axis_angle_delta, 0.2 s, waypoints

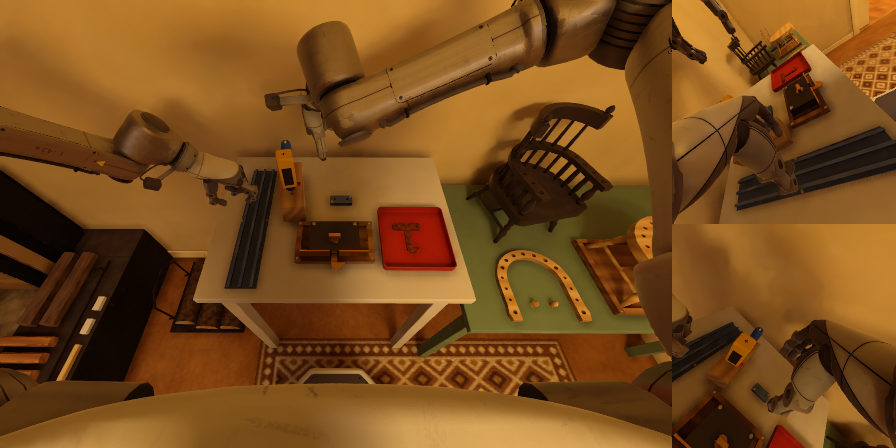R 609 45 305, 2 -2 -100, 98 21 1, 73, tips 11 6 134, 25 95 136, 7 95 136, -11 96 131. L 557 254 153, 0 -1 -100, -18 98 -1, 27, tips 15 -20 122, 16 -81 124, 7 -47 80, -11 -44 71. Base. Head 0 55. Camera 129 2 676, 57 0 -82, 0 -100 0

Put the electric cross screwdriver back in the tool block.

done
